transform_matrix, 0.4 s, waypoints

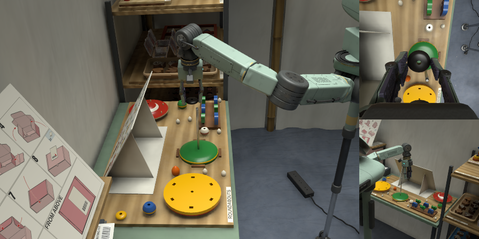R 779 -86 238, -2 -13 -99, -98 18 0, 47. Base. Camera 935 1151 916, -7 -85 -53, -99 12 -6
matrix: -0.178 -0.984 -0.020 0.779 -0.975 0.179 -0.129 -0.086 0.131 -0.004 -0.991 0.238; gripper: 0.047
base: 0.000 0.000 0.000

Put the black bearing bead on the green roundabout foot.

matrix: 0.011 -1.000 0.003 0.770 -0.990 -0.011 -0.137 -0.038 0.137 -0.002 -0.991 0.257; gripper: 0.046
